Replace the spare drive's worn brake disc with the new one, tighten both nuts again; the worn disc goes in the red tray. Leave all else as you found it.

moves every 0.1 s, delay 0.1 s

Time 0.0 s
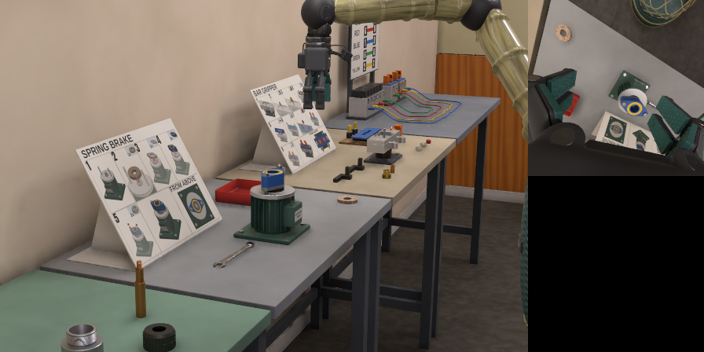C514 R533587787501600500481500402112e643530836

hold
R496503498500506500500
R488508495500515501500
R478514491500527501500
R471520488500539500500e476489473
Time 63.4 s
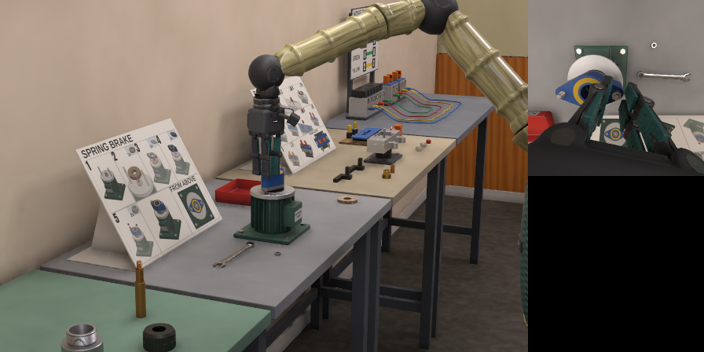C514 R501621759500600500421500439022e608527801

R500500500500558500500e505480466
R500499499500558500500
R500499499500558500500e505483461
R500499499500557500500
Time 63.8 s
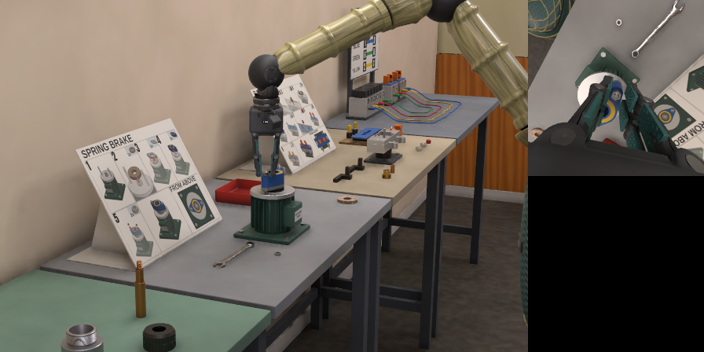C514 R501621759500600500406500533022e610519785

R500499500500552500500e503488463
R500499500500544501500
R500500500500534501500
R501500500500525500500
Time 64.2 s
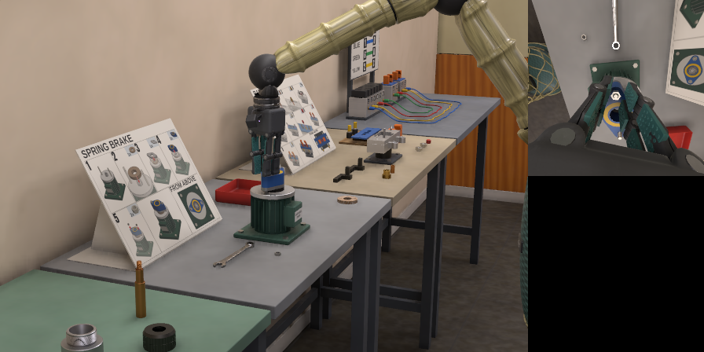C514 R501621759500600500442500582022e611515771

R500500500500516500500e500498490
R500500500500509500500
R500500500500504500500
hold
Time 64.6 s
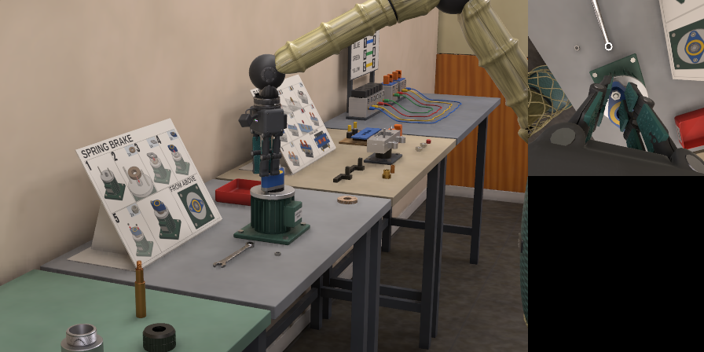C514 R501621759500600500453500588022e611514767

hold
hold
R501500500500500500478
hold
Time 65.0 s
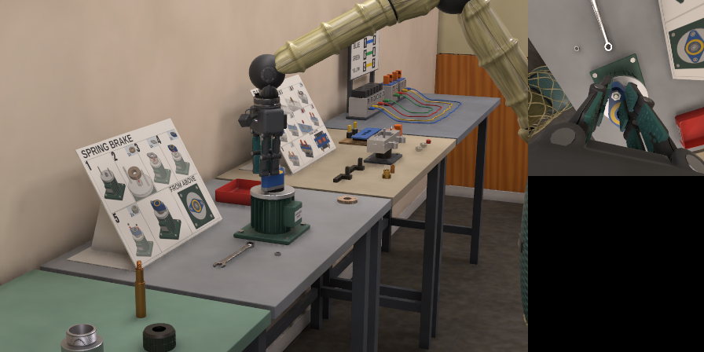C514 R501621759500600500453500588016e611514767

R500499500
hold
hold
hold
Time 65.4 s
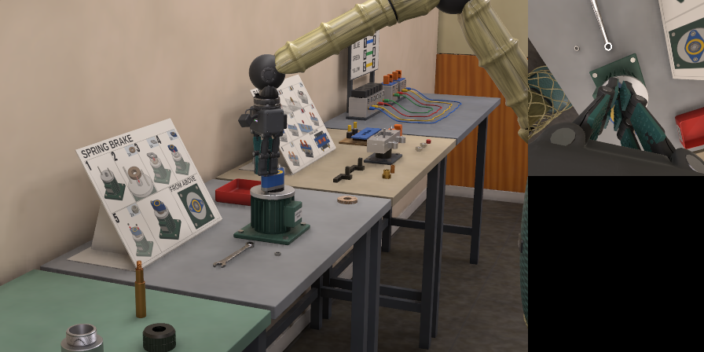C514 R501621759500600500453500588006e611514767

R500499500500497500500
R500499500500484500500
R500499500500469500500e500505525
R500499500500455500500
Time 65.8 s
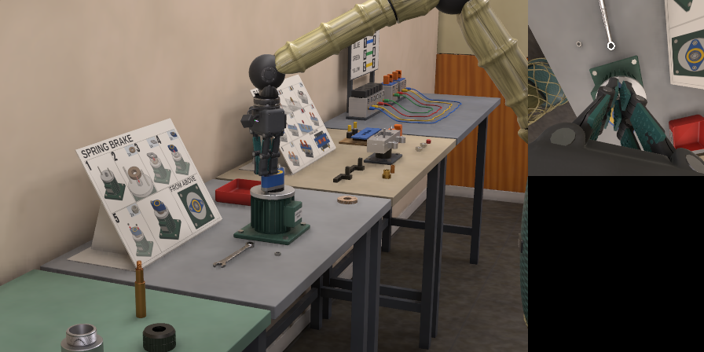C514 R501621759500600500433500574006e611515773

R500499500500446500500e498511542
R500499500501443500500e497514545
R500499500500442500500
R500499500500442500500e496519539
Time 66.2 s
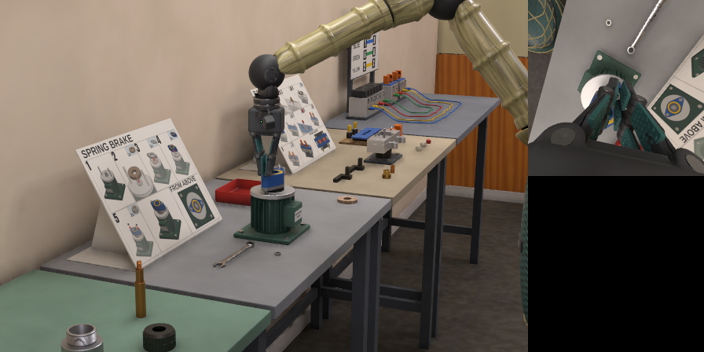C514 R501621759500600500401500488006e610521790

R500499500500442500500
R500499500500442500500e495521535
R500500500500442500500
R500500500500442500500e494523531
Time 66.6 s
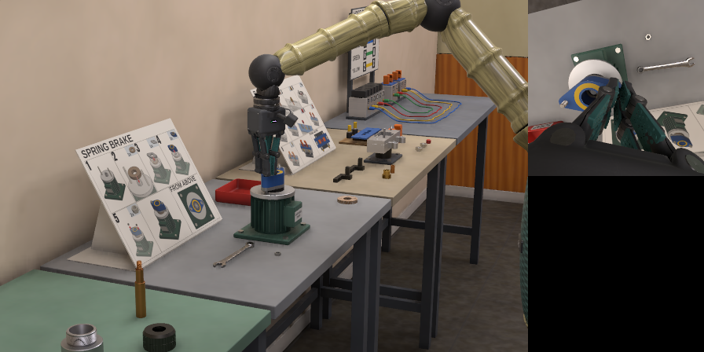C514 R501621759500600500446500416006e608529805

R500500500501442500500
R500500500501443500500e494523525
R500500500500444500500
R501500500500445500500e494522520
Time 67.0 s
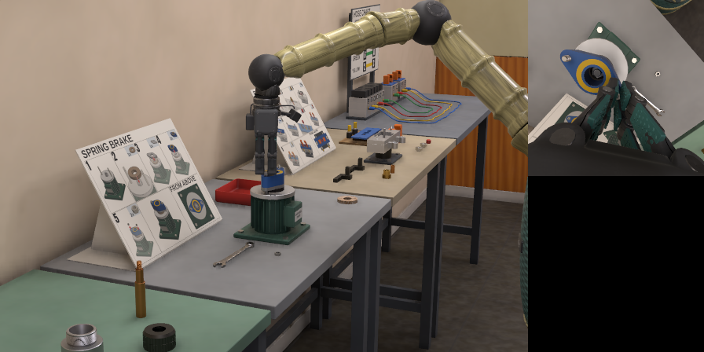C514 R501621759500600500519500402006e605539816

R501500500500445500500
R501500500500446500500e494520516
R501500500501447501500
R500500500501447500500e494519513
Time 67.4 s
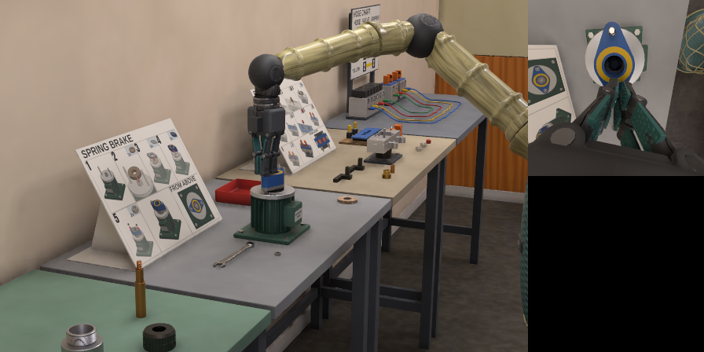C514 R501621759500600500590500456006e602548823

R500500500501447500500
R500500500500447500500e495518511
R501500500501447500500
R501500500501447500500e495517509
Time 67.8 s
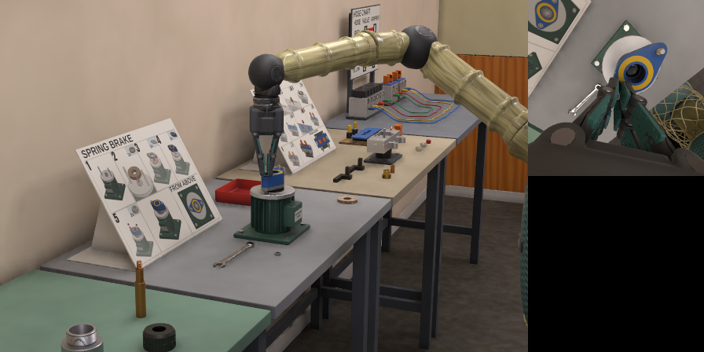C514 R501621759500600500597500525006e600556828

R501500500501447500500
R501500500500451500500e496515507
R501500500500462500500
R501500500501476500516
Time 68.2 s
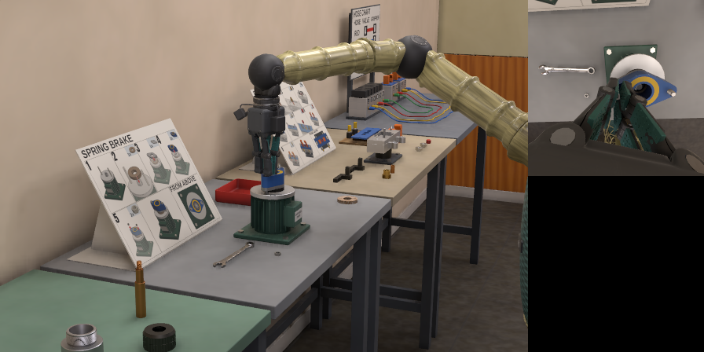C514 R501621759500600500554500584006e598562831

R501500500500489500500
R500501500500497500500
hold
R500500498500503500500
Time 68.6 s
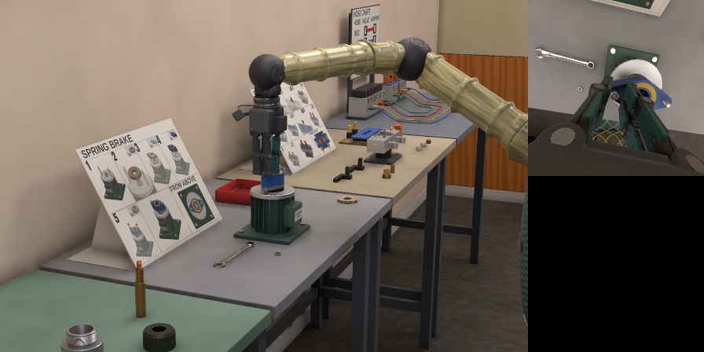C514 R501621759500600500549500587022e598563831

R501499498500516500500e501497499
R501499499500531500500
R500500500500543500500e504489495
R500500500500550500500
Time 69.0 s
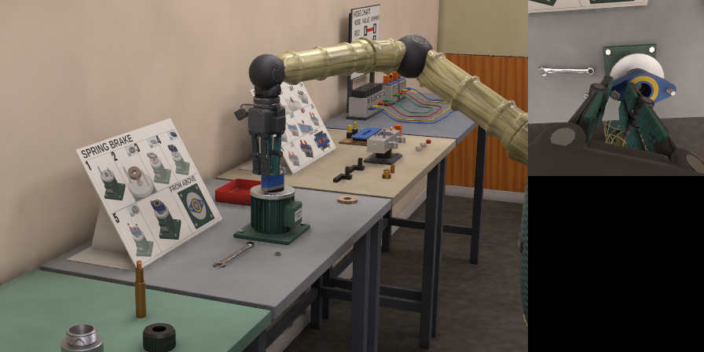C514 R501621759500600500580500560022e599560830

R500499499499552500500e505484492
R500499499500553500500
R500499500500553500500e505483491
R500499500500553500500
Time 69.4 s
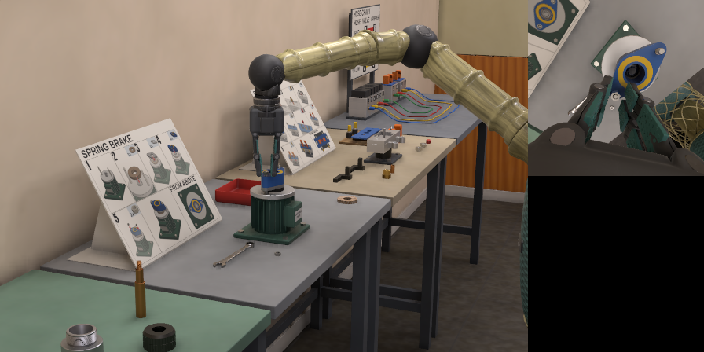C514 R501621759500600500597500474022e601552826

R500500500500553500500e505483489
R500499499500553500500
R500499499499554500500e506482486
R500498499499555500500
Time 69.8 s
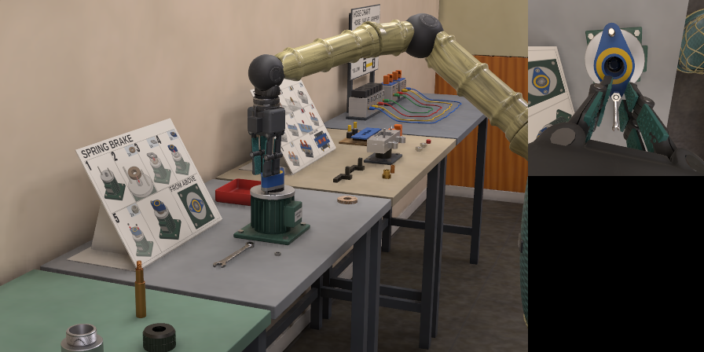C514 R501621759500600500547500412022e603544820

R501499500500555500500e506480483
R500499500500555500500
R500500500500555500500e506479479
R500499500500557500500
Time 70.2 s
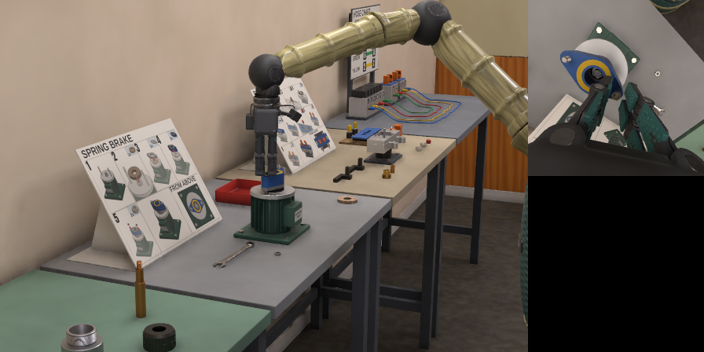C514 R501621759500600500476500403022e606535812

R500499499500558500500e506478474
R500499499500558500500
R500500499500558500500e506479470
R501499499500558500500
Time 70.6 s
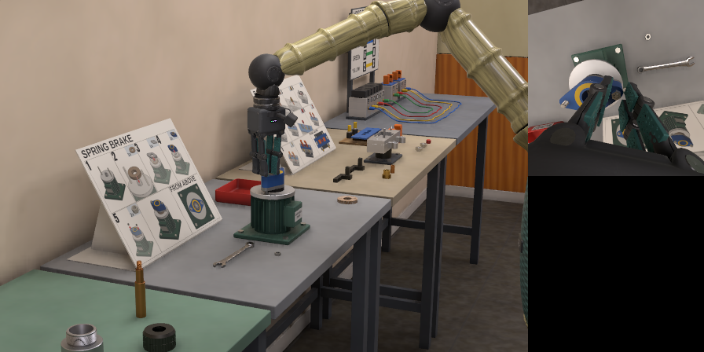C514 R501621759500600500410500457022e609525799

R501499500499558500500e506481465
R500499500499558500500
R500500500500556500500e503485461
R500499499500551500500
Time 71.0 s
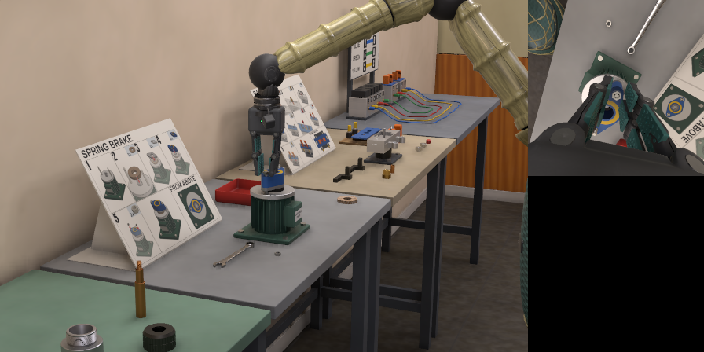C514 R501621759500600500414500551022e611518782

R500499499500544500500e502491468
R500499500500535500500
R500500500500525500500
R500500500500516500500
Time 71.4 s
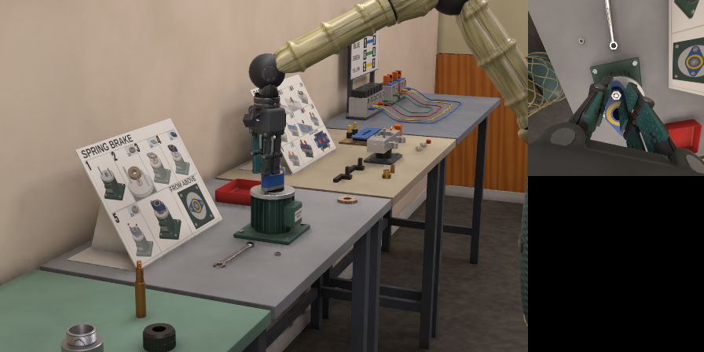C514 R501621759500600500447500585022e611515771

R500499500500509500500
hold
R500500500501501500500
hold
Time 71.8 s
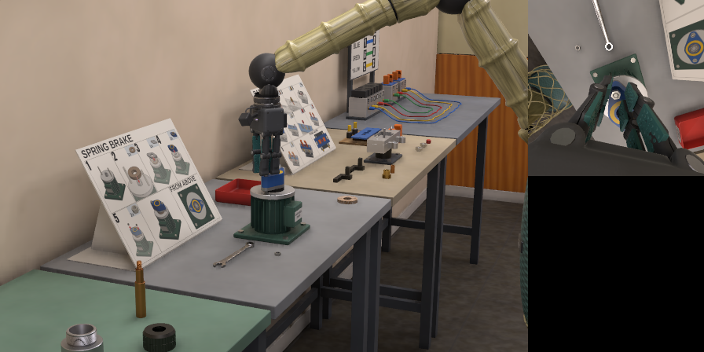C514 R501621759500600500452500588022e611514768

hold
R501500500500500500478
hold
hold
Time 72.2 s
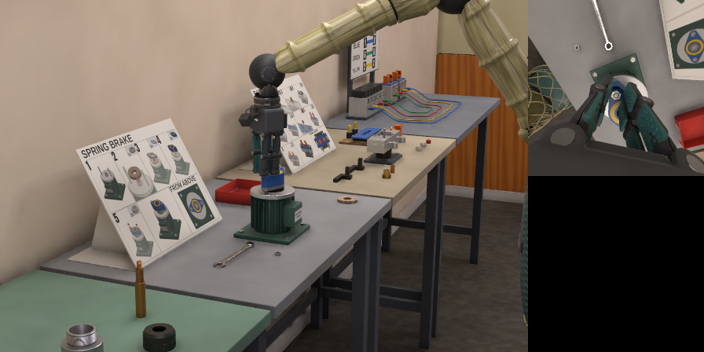C514 R501621759500600500452500588007e611514768

hold
R501499500500496500500
R501499500500484500500e500503517
R501499500500471500500
